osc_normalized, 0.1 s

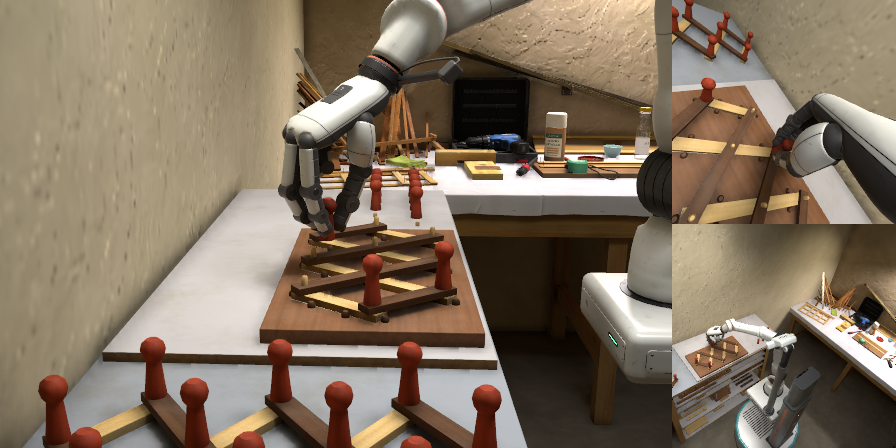R 612 212 103, 4 -1 -100, 87 49 3, 5, tips 22 52 176, 34 78 178, 9 79 177, -15 60 80, -31 59 72. Base. Camera 543 1243 363, 5 -97 -25, -100 -5 -1

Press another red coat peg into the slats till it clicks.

[0.023, 0.144, -0.003, 0.000, 0.000, 0.000, 1.00, 0.000, 0.000, 0.000, 0.000, 0.000, 0.000, 0.000, 0.000, 0.000, 0.000, 0.000, 0.000, 0.000, 0.000, 0.000, 0.000, 0.000, 0.000]
